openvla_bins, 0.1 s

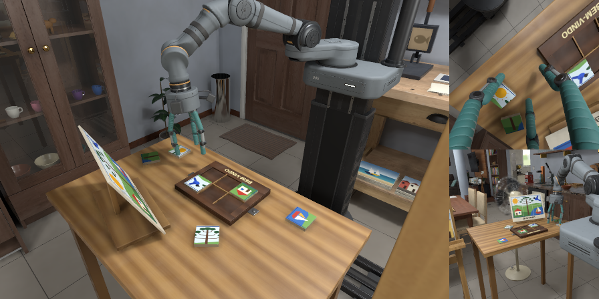R -108 -5 981, 13 90 43, 76 19 -62, 85. Base. Camera 555, -1 -85 -52

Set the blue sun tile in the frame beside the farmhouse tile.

128 128 128 128 128 128 169 128 126 128
